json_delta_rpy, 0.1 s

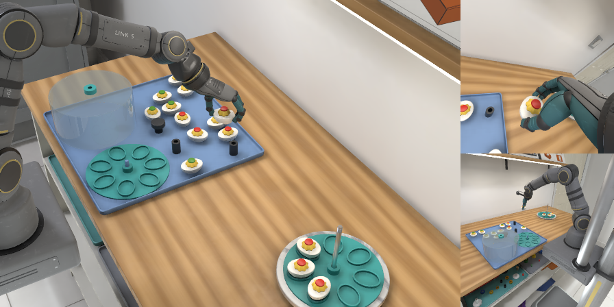R 575 19 183, 15 15 -98, 69 -72 -1, 44, tips 12 9 105, 20 66 106, 6 65 106. Base. Camera 30 -991 1021, 37 67 -64, 88 -48 0

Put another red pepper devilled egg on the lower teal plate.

{"arm": {"position": {"x": 1.6, "y": -22.7, "z": 3.1}, "rotation": {"roll": -0.4, "pitch": 0.2, "yaw": -3.0}, "grip": 0.50}}
